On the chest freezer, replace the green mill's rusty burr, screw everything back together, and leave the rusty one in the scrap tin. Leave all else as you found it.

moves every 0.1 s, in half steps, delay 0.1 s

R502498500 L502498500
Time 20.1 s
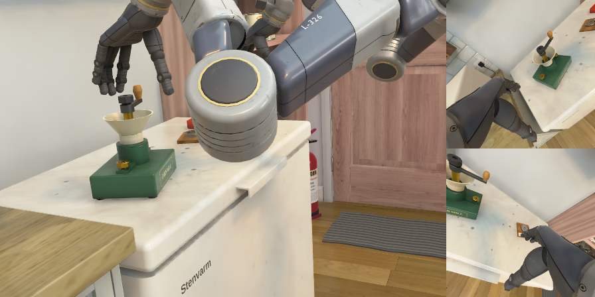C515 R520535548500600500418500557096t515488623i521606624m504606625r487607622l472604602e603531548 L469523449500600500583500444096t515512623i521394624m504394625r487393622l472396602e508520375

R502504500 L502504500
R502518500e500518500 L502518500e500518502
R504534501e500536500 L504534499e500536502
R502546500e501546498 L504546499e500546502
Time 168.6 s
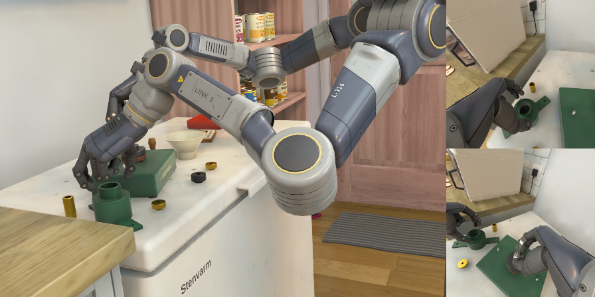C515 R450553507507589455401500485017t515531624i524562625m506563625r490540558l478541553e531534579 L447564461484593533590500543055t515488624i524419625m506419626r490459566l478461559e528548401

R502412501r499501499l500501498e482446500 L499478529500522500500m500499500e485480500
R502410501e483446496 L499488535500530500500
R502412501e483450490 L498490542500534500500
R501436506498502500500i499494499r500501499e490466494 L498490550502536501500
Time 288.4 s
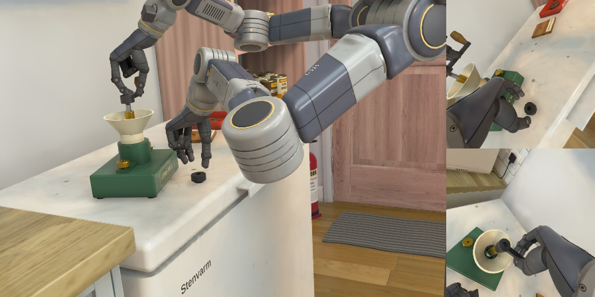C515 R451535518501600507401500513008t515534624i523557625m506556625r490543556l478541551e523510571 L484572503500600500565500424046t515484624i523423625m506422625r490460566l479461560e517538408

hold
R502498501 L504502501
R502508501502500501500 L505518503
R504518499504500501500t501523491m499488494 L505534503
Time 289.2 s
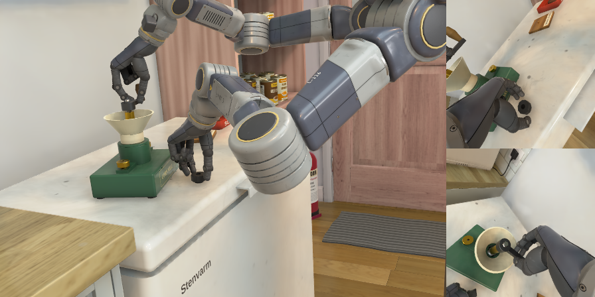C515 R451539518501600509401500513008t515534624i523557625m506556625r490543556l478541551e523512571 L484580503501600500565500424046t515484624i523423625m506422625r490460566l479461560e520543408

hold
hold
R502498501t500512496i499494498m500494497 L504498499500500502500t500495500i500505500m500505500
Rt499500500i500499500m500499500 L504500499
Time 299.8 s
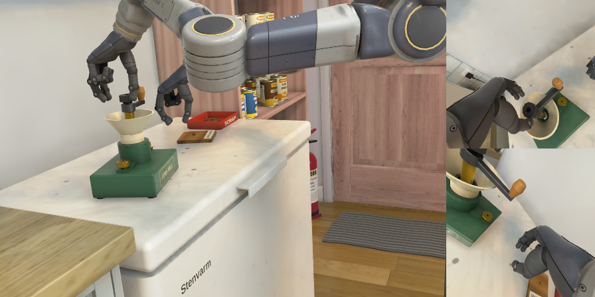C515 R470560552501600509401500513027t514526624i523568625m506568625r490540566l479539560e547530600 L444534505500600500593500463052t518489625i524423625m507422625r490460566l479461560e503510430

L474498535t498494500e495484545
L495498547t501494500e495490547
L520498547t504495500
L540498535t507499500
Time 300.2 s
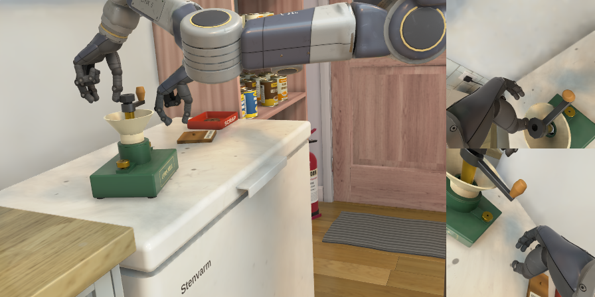C515 R469560552501600509401500513027t514526624i523568625m506568625r490540566l479539560e547531600 L437535511500600500593500463045t509483624i524423625m507422625r490460566l479461560e502508437

L552500510t506503501
L553502483t504506501
L541502457t501505500
L529504450t499504500
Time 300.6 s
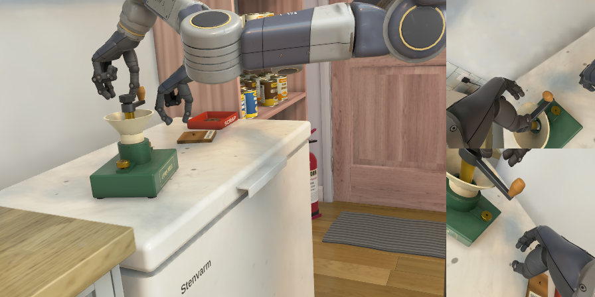C515 R470560553501600509401500513027t514526624i523568625m506568625r490540566l479539560e547530600 L447534514500600500593500463043t517481624i524423625m507422625r490460566l479461560e502509436

L515502467t498502500
Lt498500500
hold
hold
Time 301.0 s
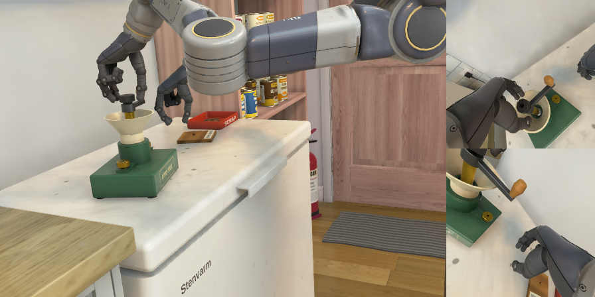C515 R470560552501600509401500513027t514526624i523568625m506568625r490540566l479539560e547530600 L450535507500600500593500463047t516484624i524423625m507422625r490460566l479461560e503511429

hold
L499498496
L478498487
L456498480e498492507
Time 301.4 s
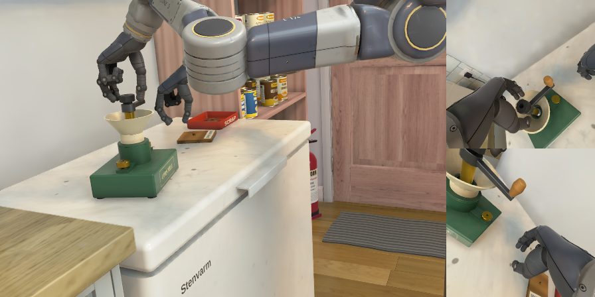C515 R470560552501600509401500513027t514526624i523568625m506568625r490540566l479539560e547530600 L450535507500600500593500463047t515484624i524423625m507422625r490460566l479461560e503511429

L449500492e498488515
L453500512
L469498533t500496500
L491498548t502495500
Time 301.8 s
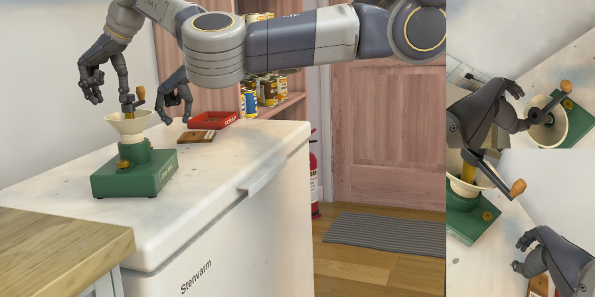C515 R470560552501600509401500513027t514526624i523568625m506568625r490540566l479539560e547531600 L439535506500600500593500463050t513487624i524423625m507422625r490460566l479461560e502509432

L518498547t504495500
L540498537t506499500
L553500514t506504501
L553500489t504507501
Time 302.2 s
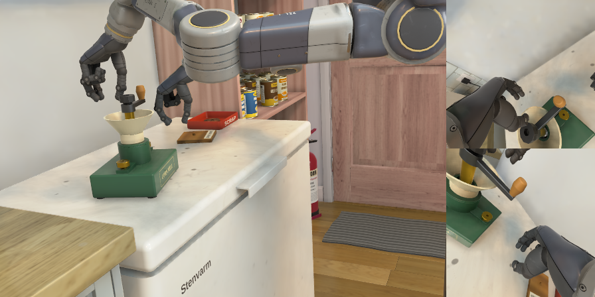C515 R469560552501600509401500513027t514526624i523568625m506568625r490540566l479539560e547531600 L440535515500600500593500463039t514477623i524423625m507422625r490460566l479461560e502508439

L536500462t501506501e502508460
L515500451e504504458
L488500453t497502500e504504468
L468500465e500502492
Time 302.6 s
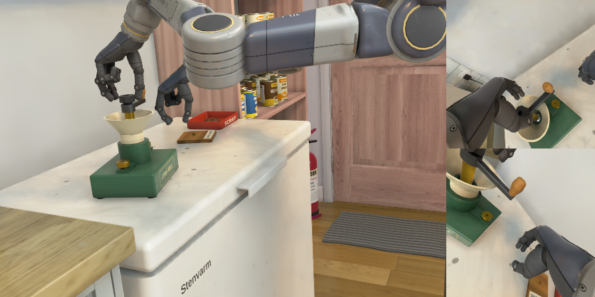C515 R470559552501600509401500513027t514526624i523568625m506568625r490540566l479539560e547530600 L448535509499600500593500463047t519485625i524423625m507422625r490460566l479461560e503510431

L458498488t495498499e498498515
L455498511e495492536
L469500534t498494499e493486547
L491500546t501495500
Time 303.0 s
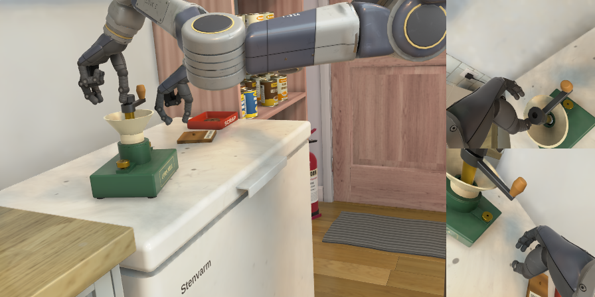C515 R470559552501600509401500513027t514526624i523568625m506568625r490540566l479539560e547530600 L439535506500600500593500463050t513487624i524423625m507422625r490460566l479461560e503509432

L518498547t504496500
L541496539t506499501
L555500515t507504501
L554502486t505508502
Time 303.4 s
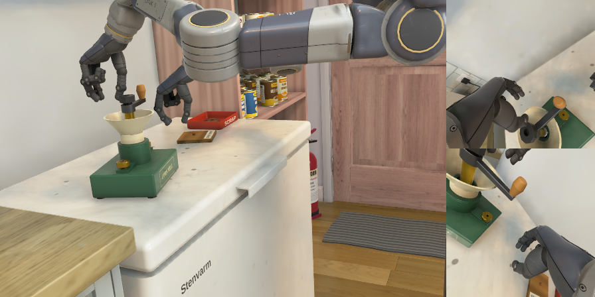C515 R469560552501600509401500513027t514526624i523568625m506568625r490540566l479539560e547531600 L440535515500600500593500463039t513476623i524423625m507422625r490460566l479461560e502508439

L543502458t501507501
L530502447
L516502463t498502500
Lt498500500
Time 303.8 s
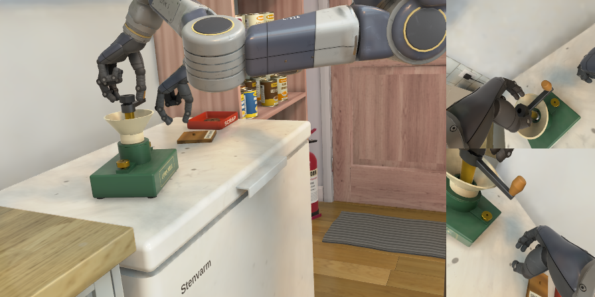C515 R470559552501600509401500513027t514526624i523568625m506568625r490540566l479539560e547531600 L450536509499600500593501463047t517484625i524423625m507422625r490460566l479461560e503511430

hold
hold
hold
hold
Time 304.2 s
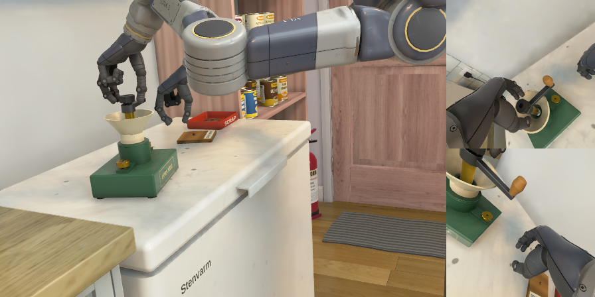C515 R470560553501600509401500513027t514526624i523568625m506568625r490540566l479539560e547531600 L450536507500600500593500463047t515484625i524423625m507422625r490460566l479461560e503511429

L501500498500456500500t500494500i500505500m500504500e496482526
L502502500500412500500
L502500501500398500500t500494500i500505500m500504500
L502500501500404500500t500495499i500505500m500504500e500476589
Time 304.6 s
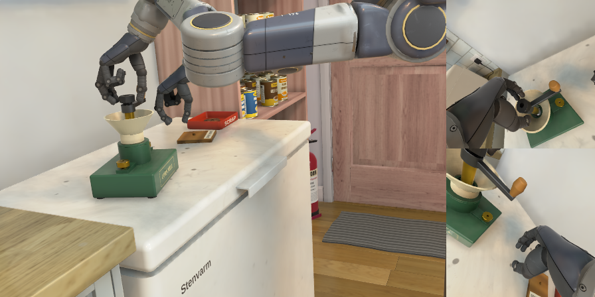C515 R470559552501600509401500513027t514526624i523568625m506568625r490540566l479539560e547530600 L450536507500600500600500494040t515480625i524426625m507425625r490460566l479461560e502508434

L502496500498438500500t499495499i500505500m500504500
L503496497t499496500i500505500m500504500
Lt500497500i500505500m500504500
L503500495500508502500t500502500i499500500m500504500
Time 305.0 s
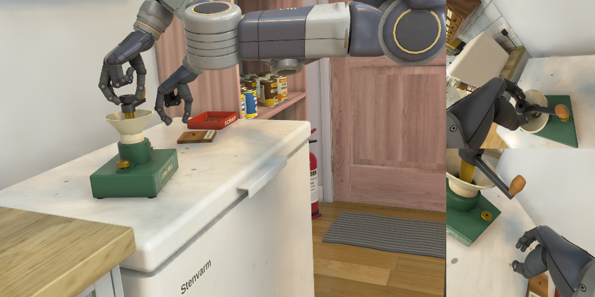C515 R469560553501600509401500513027t514526624i523568625m506568625r490540566l479539560e547531600 L450536508500600500592500540030t515475624i524432625m507430625r490460566l479461560e502505447

L501500498500546500500i499500500m500505500
L502500500500586498500t500496499i499503499m500501500e499520422
L504500499502604500500t500490498i500507499m500502499r500500498l500500498
L506500499502608500500t500489498r500500497
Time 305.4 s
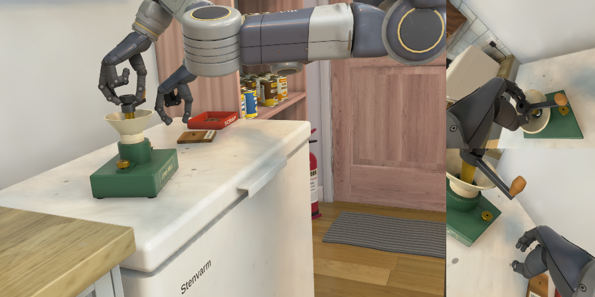C515 R470560552501600509401500513027t514526624i523568625m506568625r490540566l479539560e547531600 L450536507501600499600499507029t515476624i523432626m506433625r490460566l479461560e502507438

L503500497500606500500t499490498m500504498l501500497e509530446
L502500500500604500500t498489498i499508498m500506498r500500497e508516465
L502498500502602500500t497488497i499509498r500500497l501500497
L502498500502600500500t496486496i499510497m500506498
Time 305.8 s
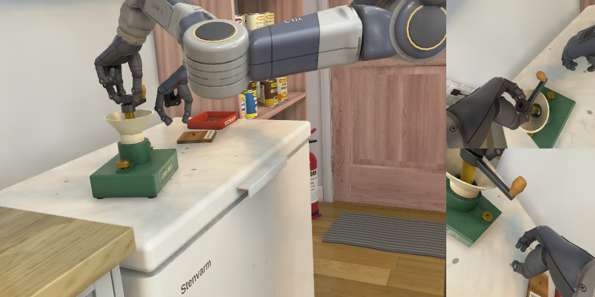C515 R470560552501600509401500513027t514526624i523568625m506568625r490540566l479539560e547530600 L450536507501600499575499434026t519473624i524433626m506433625r490460562l479461557e504512425

L504498501502570501500t494486496r500500497l500500498
L506498500502530501500t492486496l500500498
L506498500t491485496m500503499r500499497l500500498
hold
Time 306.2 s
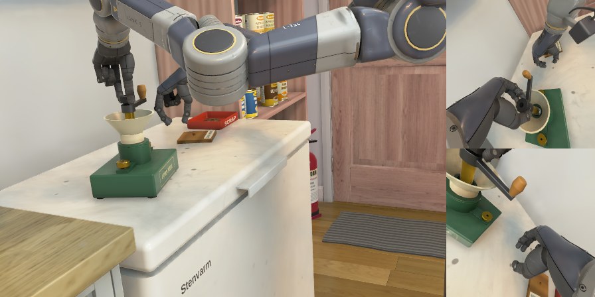C515 R469560552501600509401500513027t514526624i523568625m506568625r490540566l479539560e547530600 L450536507500600500534500406025t521474624i524433626m506435624r491460559l479461554e503515428

Rt501498500i501502500m500502500 Lt493487497i499509498l500500499
R517490502t501489500i501510500m500511500 Lt497494499i500504499m500501499r499500500
R535478508t500483500i500517500m500517500 L506500500498502500500t501500500i500499500m501500500r500501501l500500501
R549468513 Lt501502500i500498500m500498500
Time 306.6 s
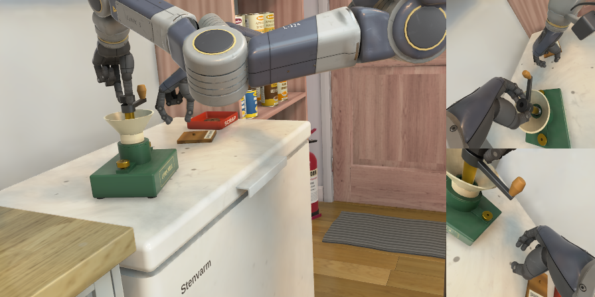C515 R472558553501600509401500513039t515520624i524574625m506574625r490540566l479539560e548530600 L449536507500600501534500406026t519474624i524432626m505434624r490459557l479461553e503515428

R555466513 Lt500503500i500497500m500497500
R553468514e521488517 Lt500504500i500497500m500496500
R548470511e519486518 Lt498509500i500491500m501489500r500500502l500500502e502494501
R533480506 L502482500t497515500i500486500m501480500r500500503
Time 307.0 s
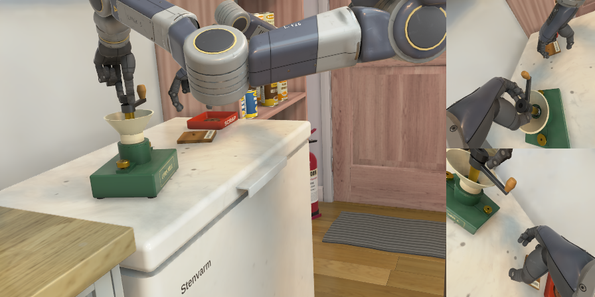C515 R483551556500600509401499513061t515509624i523585625m506585625r490540566l479539560e554529605 L450536507500600500533500406033t520477624i524428626m505430625r491460558l479461554e503515429

R513492501 L501458498t497513500m501484500r500501503
L507450494t497508500m500493501r500500502l500500502
L515458486r500500502
L524470480500490502500r500500502
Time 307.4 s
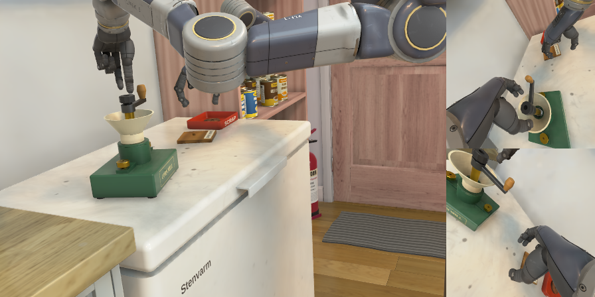C515 R485550556501600509401500513062t515508624i523585625m506585625r490540566l479539560e555528606 L451528507500600500533500406062t516491625i524415626m506414625r491461562l478461556e503510429

L531486476500478500500m500501500r499500502l500500502
L539498467500470500500r499500502e514506447
L550502461500466500500e519504435
L557502457500464500500r500499502l501500501
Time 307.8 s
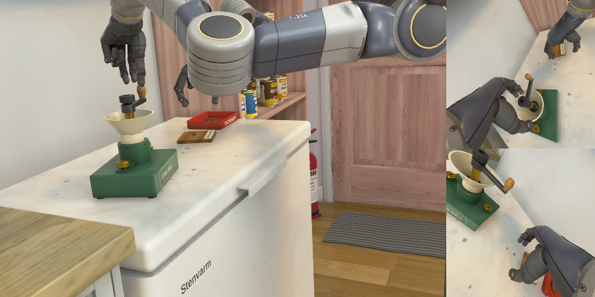C515 R485550556501600509401500513062t515508624i523585625m506585625r490540566l479539560e555528606 L458526501500600500549500413062t515492625i524415626m506415626r490461564l478461558e505510421

L557500455500466500500l501500501
L555498455500466498500
L555500457500466498500
L557500457500466498500
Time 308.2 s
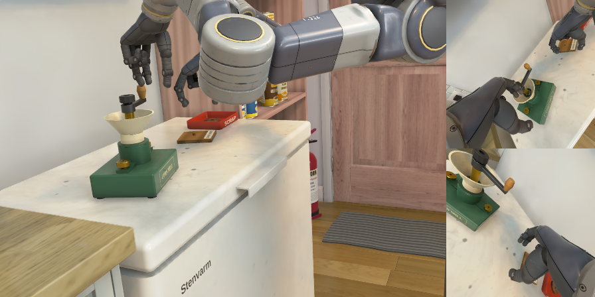C515 R485550556501600509401500513062t515508624i523585625m506585625r490540566l479539560e555528606 L470526491500600500571500429062t515492625i524415626m506415626r490460566l479461559e510511408

L557500457500466500500e522490464
L555500457500466500500e522484466
L555502457500466498500
L547502464500470498500
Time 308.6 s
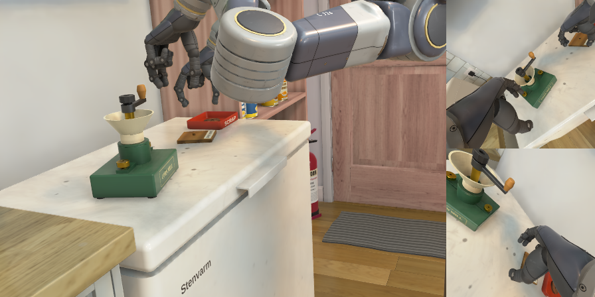C515 R485550556501600509401500513062t515508624i523585625m506585625r490540566l479539560e555528606 L482526481499600500587500450062t515492625i524415626m506415626r490460566l479461559e515509399

L536500472500476500500
L523498484500486500500
hold
L504500499
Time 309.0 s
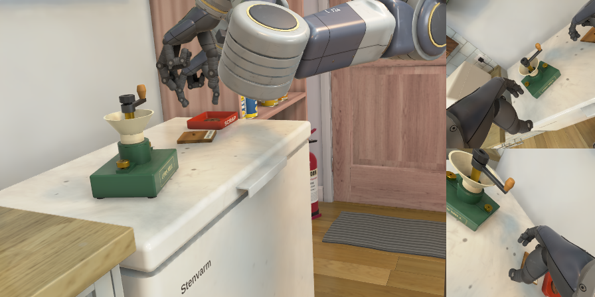C515 R485550556501600509401500513062t515508624i523585625m506585625r490540566l479539560e555528606 L489527476499600500593501464062t515492625i524415626m506415626r490460566l479461559e518508395

hold
hold
hold
hold
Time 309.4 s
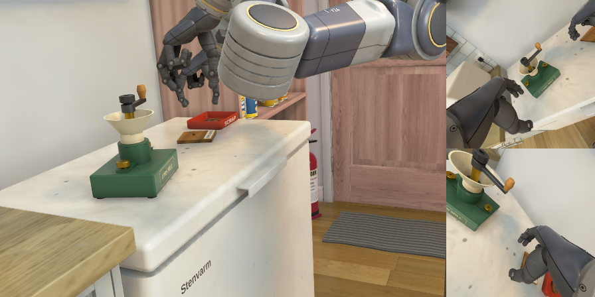C515 R485550556501600509401500513062t515508624i523585625m506585625r490540566l479539560e555528606 L489527476500600500593500463062t515492625i524415626m506415626r490460566l479461559e518508395

hold
hold
hold
hold
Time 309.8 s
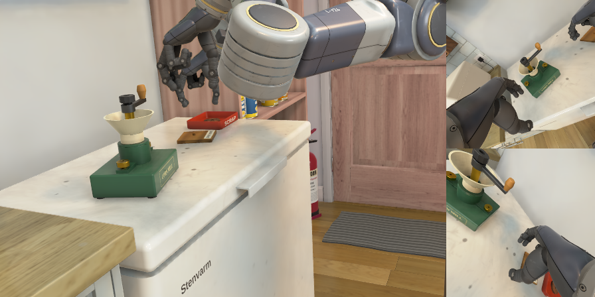C515 R485550556501600509401500513062t515508624i523585625m506585625r490540566l479539560e555528606 L489527476500600500593500463062t515492625i524415626m506415626r490460566l479461559e518508395

done
